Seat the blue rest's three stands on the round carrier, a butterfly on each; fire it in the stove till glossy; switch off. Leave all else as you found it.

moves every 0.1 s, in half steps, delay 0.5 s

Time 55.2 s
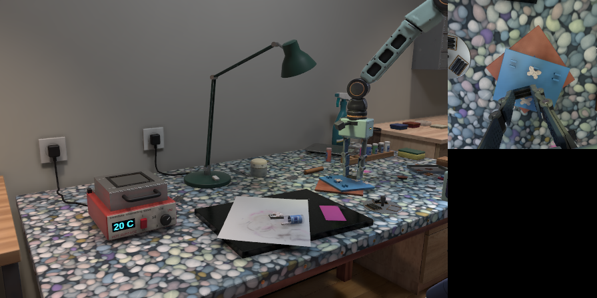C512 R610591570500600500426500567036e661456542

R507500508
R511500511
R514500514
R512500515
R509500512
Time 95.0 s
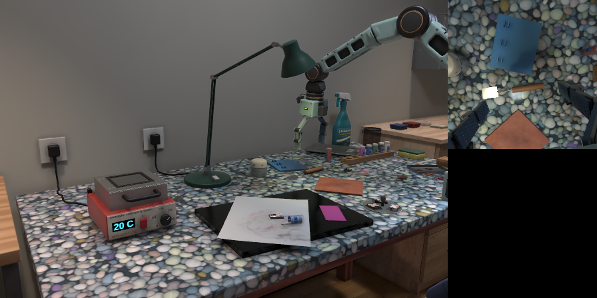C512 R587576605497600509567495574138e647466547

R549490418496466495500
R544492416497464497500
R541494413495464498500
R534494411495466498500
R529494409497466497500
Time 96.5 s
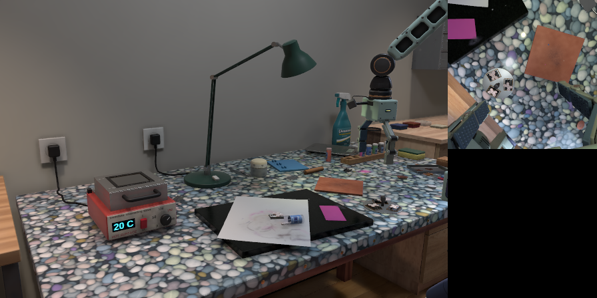C512 R617570538500600501478499597138e677443509

hold
hold
B500502500
B499505500
R500500500 B499508500
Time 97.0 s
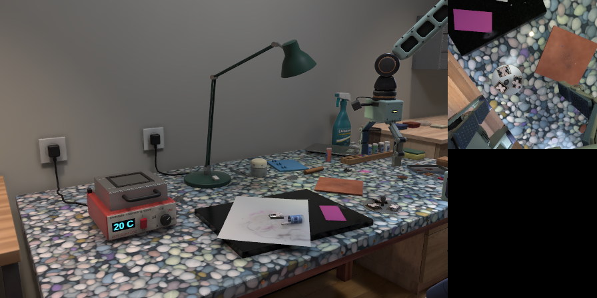C512 R617570535500600500473500596138e677443508

B499510500
B499512500
B498514500
B498517500
B498519500
B498521500
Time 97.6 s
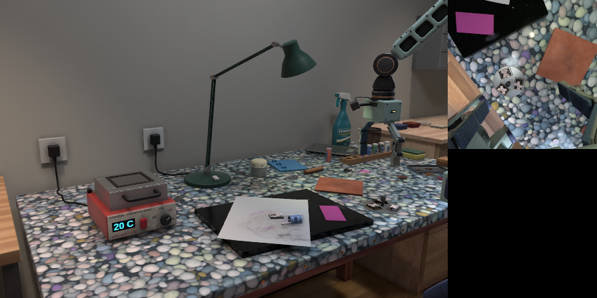C512 R614570533500600500473500596138e675443507

B497522501
B497525501
B497527500
B497529500
B496530500
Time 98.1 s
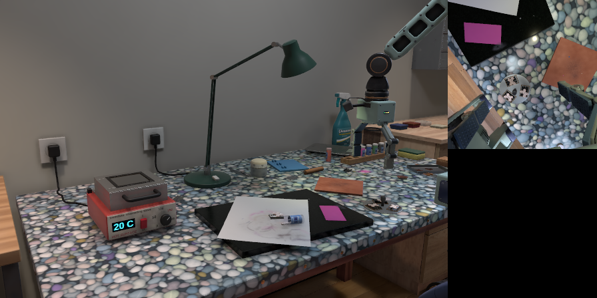C512 R606570526500600500473500596138e668443501

B496532500
B496533500
B496534501
B496536501
B496537500
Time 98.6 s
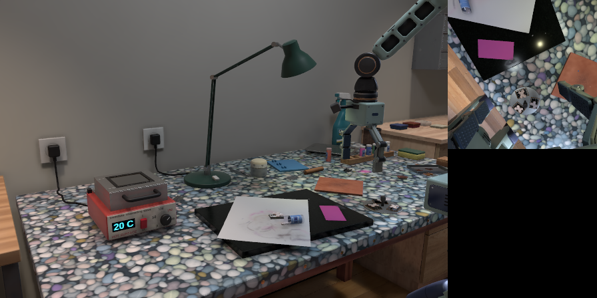C512 R595570517500600500473500596138e656443491

B496538500
B495539500
B495539501
B495539501
B496540500
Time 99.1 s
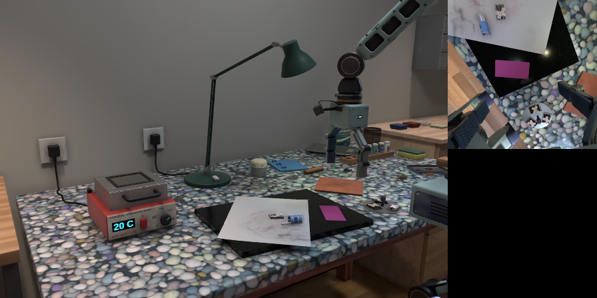C512 R580570505500600500473500596138e641443479

B496540500
B495540500
B495540501
B495540501
B496540500
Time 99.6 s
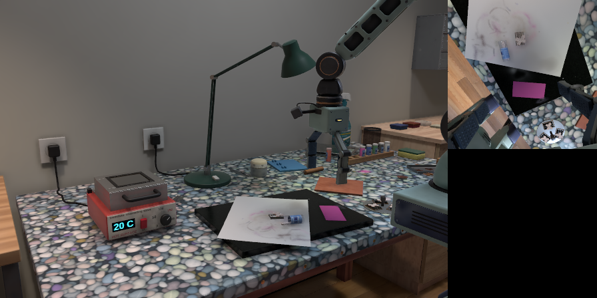C512 R563570492500600500473500596138e624443466

B496538500
B496537500
B495537501
B496536501
B496534500
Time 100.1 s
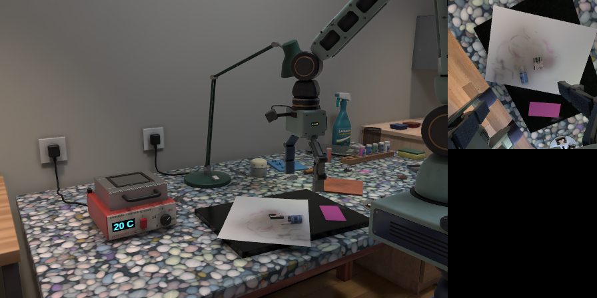C512 R546570478500600500473500596138e606443452

B496533500
B496532500
B497531500
B497529500
B497526501
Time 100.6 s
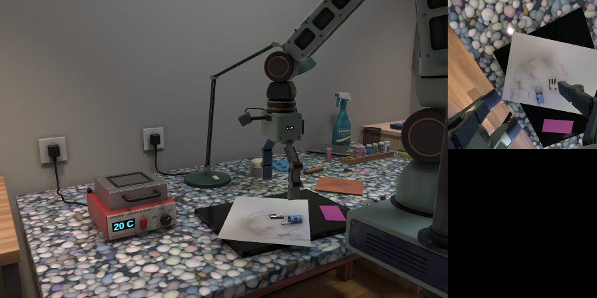C512 R530570465500600500473500596138e591443440

B497524501
B497523500
B497521500
B498519500
B498517500
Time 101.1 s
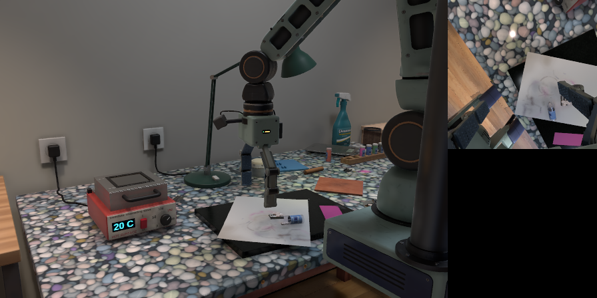C512 R517570455500600500473500596138e578443429

R500500500 B498514500
B499512500
B499510500
B499508500
B499505500
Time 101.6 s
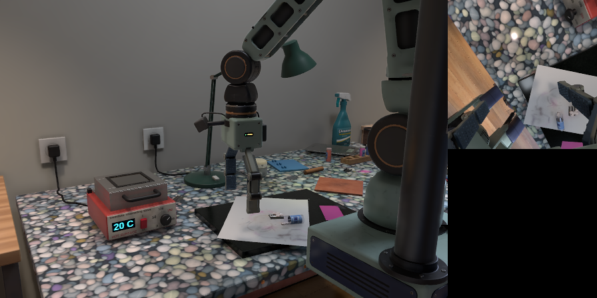C512 R508570448500600500472500596138e569443422

hold
hold
R476494510505496502460
R448488521511492506460
R424482530516488509460
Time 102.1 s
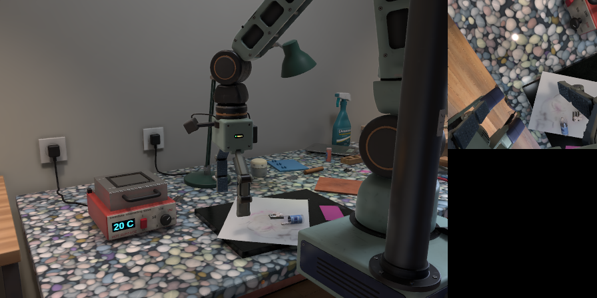C512 R504570445500600500472500596138e565443419

R411478535520486512460
R403478538520484512460
R404478540520484512460
R404480540521486511460
R404484540523486510460
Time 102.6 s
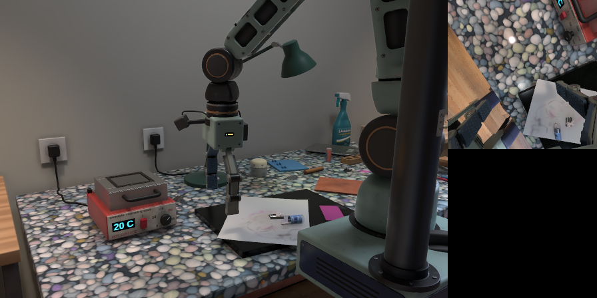C512 R495568449496600507468492594120e562444422

R408496540523486510467
R417508541521488509500
R446520532516490507500
R474526521511492506500
R493520509
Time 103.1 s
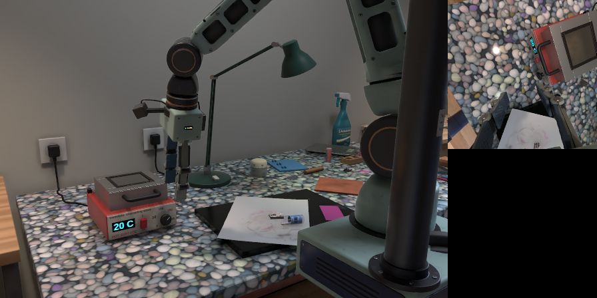C512 R469562459485596525457471585048e551447428

R500508504
hold
hold
R497518510502500499500
R494536517
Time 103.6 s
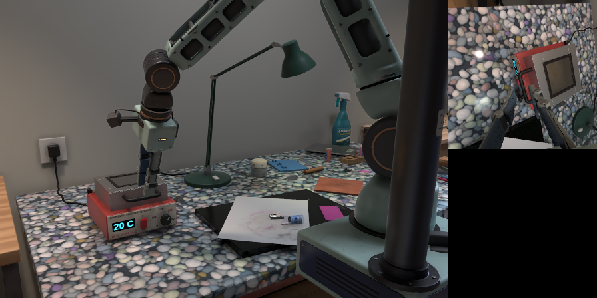C512 R456567467478591535452458577030e541451431

R492542518
R492530514
R496516506
hold
hold
R500500500500500500478
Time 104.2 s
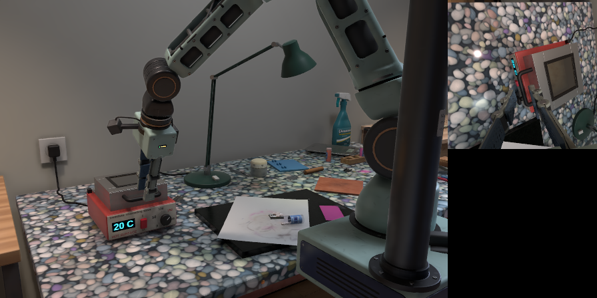C512 R455572469478591536452458577030e537454433

hold
hold
hold
hold
hold
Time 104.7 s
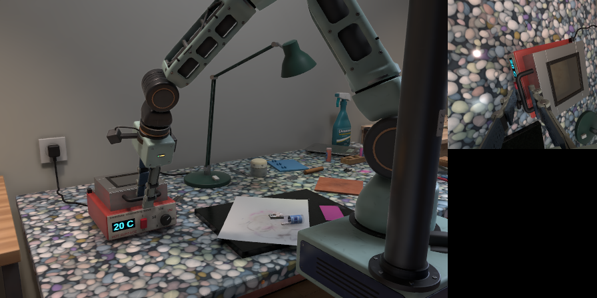C512 R454575471478591536452458577030e535455434

hold
hold
hold
R502500499500502500497
hold
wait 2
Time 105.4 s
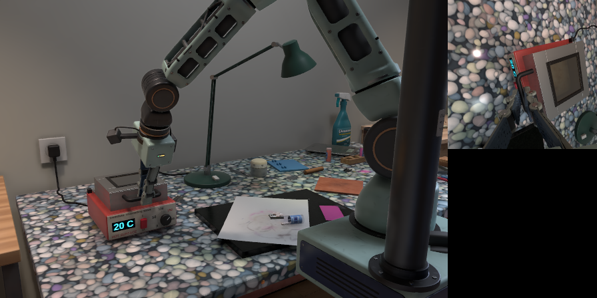C512 R454575471478591536452458577009e535455434

hold
R499482503501500502500
R496460506503500503500
R491432514507502506500
R484416526509502507500
R476408537511502506504
R471410546511502506500
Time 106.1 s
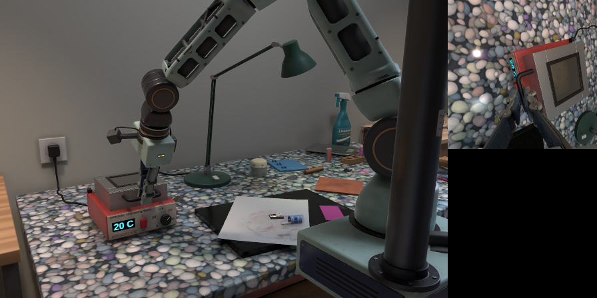C512 R454574471478591536451457576009e536454434

R464414557512502508500
R458422564513502510500
R456434569514500508500
R452440575514500508500
R450452580512500508500
